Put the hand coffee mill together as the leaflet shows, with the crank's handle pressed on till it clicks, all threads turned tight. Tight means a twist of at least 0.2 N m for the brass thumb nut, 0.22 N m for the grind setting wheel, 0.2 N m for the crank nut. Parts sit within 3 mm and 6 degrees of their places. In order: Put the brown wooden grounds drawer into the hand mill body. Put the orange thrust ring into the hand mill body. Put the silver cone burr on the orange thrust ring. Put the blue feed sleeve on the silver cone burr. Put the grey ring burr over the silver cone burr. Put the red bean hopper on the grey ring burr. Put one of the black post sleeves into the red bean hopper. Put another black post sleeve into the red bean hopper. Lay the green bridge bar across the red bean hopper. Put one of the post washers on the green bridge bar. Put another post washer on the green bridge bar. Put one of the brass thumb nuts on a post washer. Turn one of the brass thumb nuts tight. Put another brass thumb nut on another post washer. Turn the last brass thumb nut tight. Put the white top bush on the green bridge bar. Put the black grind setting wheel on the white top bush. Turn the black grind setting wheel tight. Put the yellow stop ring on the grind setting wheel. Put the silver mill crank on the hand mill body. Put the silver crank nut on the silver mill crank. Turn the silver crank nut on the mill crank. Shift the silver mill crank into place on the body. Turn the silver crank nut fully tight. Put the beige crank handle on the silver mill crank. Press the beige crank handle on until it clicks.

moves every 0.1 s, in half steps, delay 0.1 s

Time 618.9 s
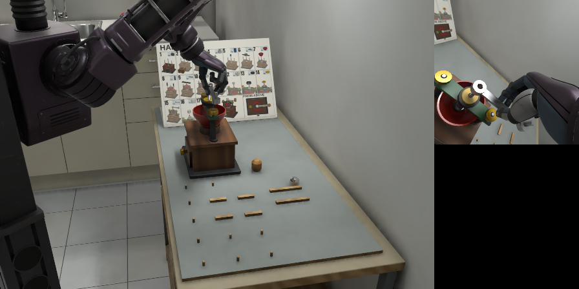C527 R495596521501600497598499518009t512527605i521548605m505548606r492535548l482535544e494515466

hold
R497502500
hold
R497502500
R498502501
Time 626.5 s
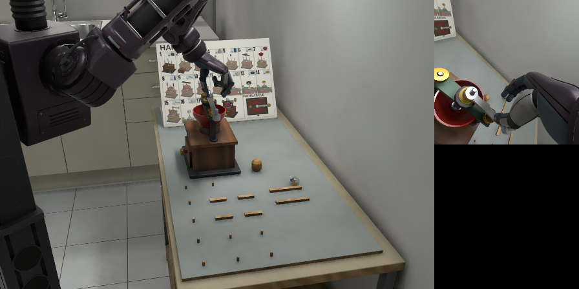C527 R498597520501600496598500518033t513517605i520562605m505563606r492534555l482533549e493513466

R596556463501500502500l501500501e562582432
R597560464503500500500e562598425
R594560464e551604423
R593560462e540608428
R593562462502500499500e528602432
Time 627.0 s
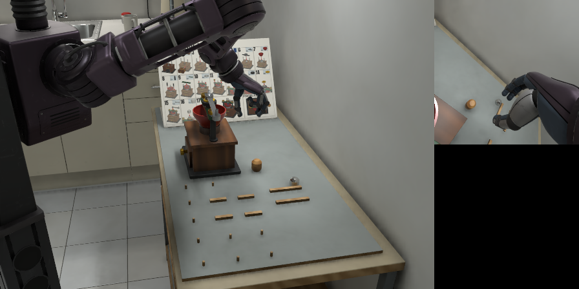C527 R522610511500600498598501518037t513515604i520564605m505565606r492534556l482533550e507532449

R594562464e519596443
R591570466504500499500e511590453
R579580470e507588468
R563592475e505580487
R545602484e502564510
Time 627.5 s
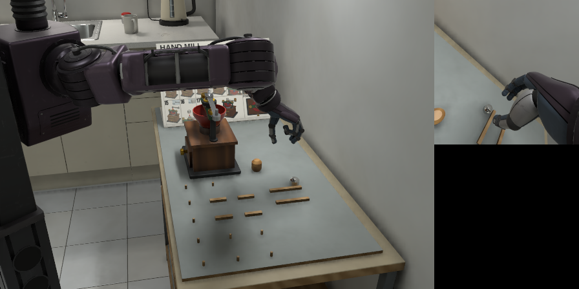C527 R544626503499600499598501518037t513515604i520564605m505565606r492534556l482533550e512555437

R526596492
R510578500
R500546503
R497520502
hold
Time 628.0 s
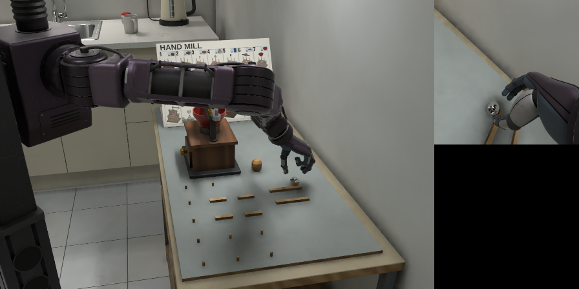C527 R551646500500600499598500518037t513515604i520564605m505565606r492534556l482533550e512566440

R497498502
hold
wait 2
R501514502
R505530504
R505540504
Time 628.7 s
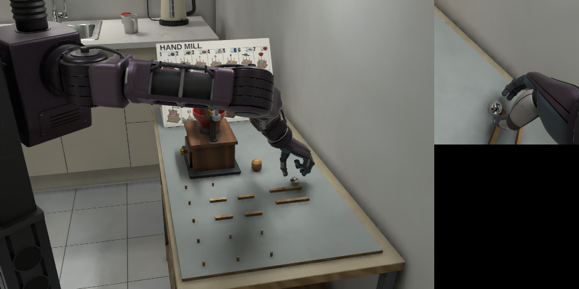C527 R551650501500600500598500518037t513515604i520564605m505565606r492534556l482533550e512568442

R501536504
R498522501
hold
R497500500
Rt500505500i500496500m500495500
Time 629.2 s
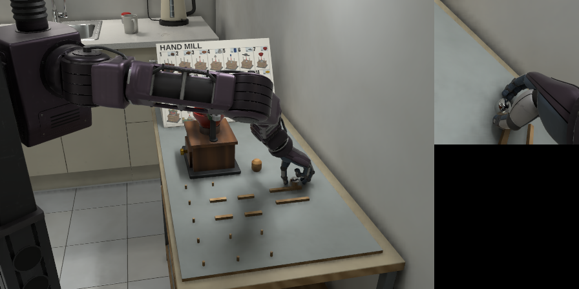C527 R552655501500600500598500518037t513515604i520564605m505565606r492534556l482533550e512571444

hold
Rt500505500i500496500m500494500
Rt500504500i500496500m500494500
Rt500504500i500496500m500494500
Rt500504500i500496500m500494500
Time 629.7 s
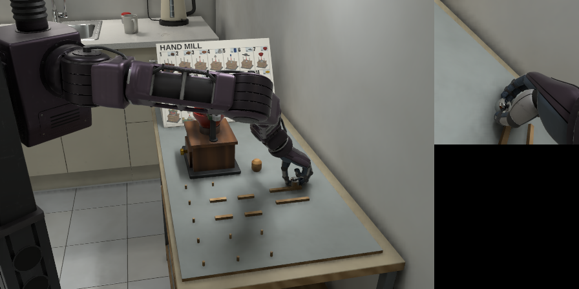C527 R552655501500600500598500518025t513521605i520559605m505557606r492534556l482533550e512571444

Rt500499500i500496500m500500499
Ri500496500
Ri500496500
Rt500504499i500501500m500498500
Rt500509498i500499499m500496499r500500499l500500499
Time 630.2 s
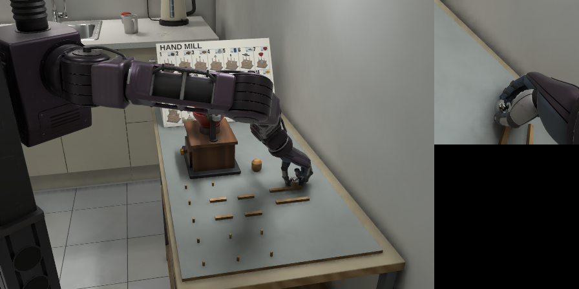C527 R552655501500600500598500518023t513519605i520554605m505556605r492534556l482533550e512571444

Rr500500497l500500498
hold
Ri499497500m500496499l500500498
Rt501509498i499496499r500500498l500500498
Rm500495498r500500498
Rr500500498l501501498
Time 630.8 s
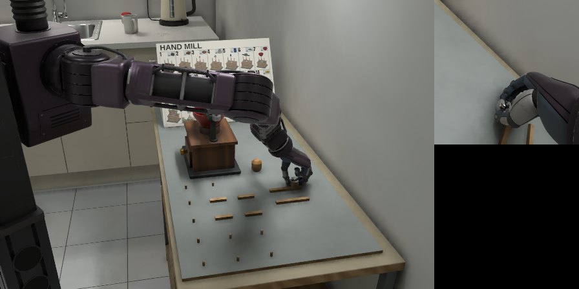C527 R552655501500600500598500518021t513521604i520554605m505556605r492534552l482533547e512571444

Rr500500498
R497486500t500510498r500500498l500501498
R497462500r500500498
R497430502r500501498l500500498e500462476
R494400502500496500500l500501498e500446468
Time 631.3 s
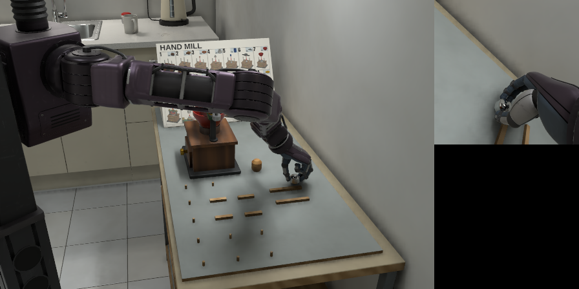C527 R552651501500600500598500518021t513522604i520554605m505555605r492534549l482534544e512570443

R486384507500486500500t501511497i500496499m500494498r500501498
R473378514500472500500t501512497i500495499
R459394521500456500500r500501499
R446418530500442500500i499495499e490466461
R436444535500432500500e492472474
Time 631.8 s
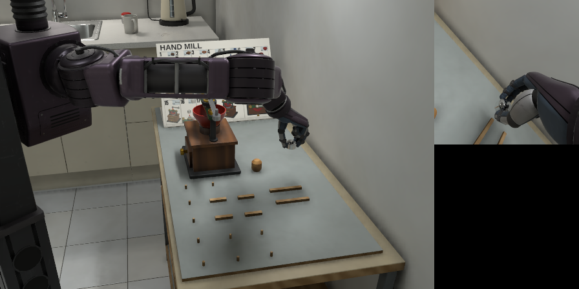C527 R546625504500600500592500538020t513522604i520554605m505556605r492536547l482535543e511558434

R434452538501428502500
R434456538501426502500
R433456540501426502500
R433458537500428500500
R431456538500426500500
